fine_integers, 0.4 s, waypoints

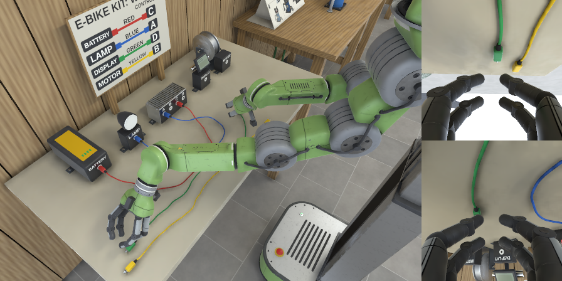R 531 4 914, 53 -32 -79, 51 86 0, 20, tips 19 -18 147, 18 18 147, -18 18 147, -18 -18 147. L 495 642 919, 0 73 -69, -100 0 0, 20, tips 19 18 147, 18 -18 146, -18 -19 147, -18 19 146. Base. Camera 97 763 1713, 39 -53 -75, -80 -60 0
53062,435,91387,6626,24019,-2312,2026,1862,-1821,14681,1842,1806,14678,-1842,1775,14707,-1842,-1818,14662,49452,64211,91878,-17477,17403,7521,2008,1883,1803,14702,1842,-1805,14638,-1842,-1891,14655,-1842,1880,14635,0,0,0

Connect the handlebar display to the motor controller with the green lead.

53123,647,91365,6614,24020,-2338,2034,1862,-1782,14675,1842,1815,14673,-1842,1783,14703,-1842,-1876,14658,49492,64394,91718,-17504,17433,7507,2057,1881,1822,14708,1842,-1864,14652,-1842,-1904,14670,-1842,1848,14626,-699,-3450,5
